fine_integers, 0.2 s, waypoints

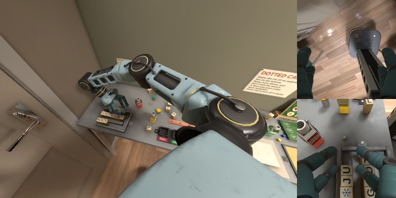R 469 -217 68, -56 -32 -77, -50 87 0, 31, tips 19 -24 131, 19 24 131, -19 26 131, -19 -23 131. L 282 259 297, 0 0 -100, 0 -100 0, 112, tips 19 66 131, 19 -66 131, -19 -66 131, -19 66 131. Base. Head -46 50. Camera 108 -54 595, 45 -46 -77, -71 -70 0
46877,-21707,6839,6335,-23729,2314,3142,1866,-2388,13110,1857,2374,13083,-1857,2551,13128,-1857,-2348,13070,28200,25942,29678,31398,8,-35,11170,1857,6606,13106,1857,-6612,13102,-1857,-6613,13102,-1857,6607,13105,0,0,0,-7942,8730

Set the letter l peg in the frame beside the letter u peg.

43819,-22074,8949,3670,-24964,1297,3160,1866,-2360,13101,1857,2384,13077,-1857,2390,13102,-1857,-2377,13034,28194,25945,29682,31401,8,-42,11170,1857,6606,13106,1857,-6612,13102,-1857,-6613,13102,-1857,6607,13105,-1,-1,4,-7934,8729
